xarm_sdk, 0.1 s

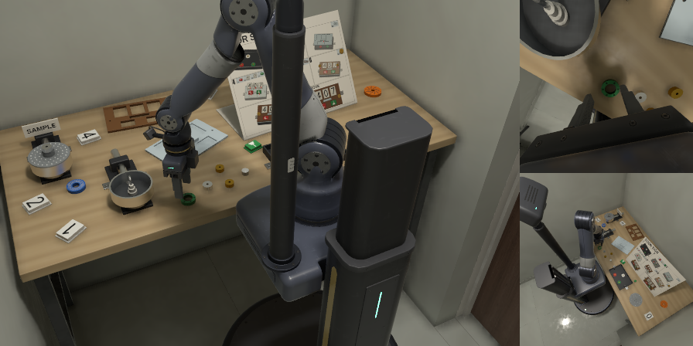R 265 272 55, 0 0 -100, 79 -61 0, 51. Base. Camera -781 544 994, 69 -33 -64, -43 -91 0
arm.set_servo_cartesian([264.8, 271.7, 54.6, -179.8, 0.0, 52.6])
arm.set_gripper_position(392)
base.move(0.0, 0.0, 0.0)

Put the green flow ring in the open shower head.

arm.set_servo_cartesian([265.3, 264.5, 39.2, -179.8, 0.1, 52.6])
base.move(-0.1, 0.0, 0.0)
